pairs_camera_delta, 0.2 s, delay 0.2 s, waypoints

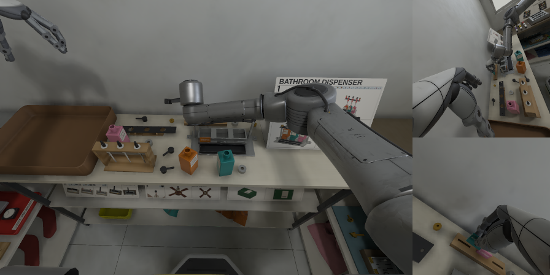R -60 -124 817, 1 54 84, 2 -84 54, 0, tips 17 44 134, 26 59 135, 7 58 135, -11 45 61. L -453 -226 480, 0 63 78, -88 37 -30, 104, tips 9 10 133, 25 -112 135, 6 -113 135, -11 -113 131. Base. Head 1 51. Camera 651, 0 -63 -78

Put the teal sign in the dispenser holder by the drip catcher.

R: position x=+66 y=+33 z=-57 rotation rx=-0.4 ry=-0.3 rz=-0.2 grip=+1 thumb thumb_x=+2 thumb_y=+17 thumb_z=-6 index index_x=-2 index_y=-9 index_z=-3 middle middle_x=-1 middle_y=-8 middle_z=-4 ring ring_x=-1 ring_y=+2 ring_z=-1 | L: position x=+0 y=+0 z=+0 rotation rx=+0.0 ry=-0.1 rz=+0.1 | base forward=+0 left=+0 turn_left=+0.0
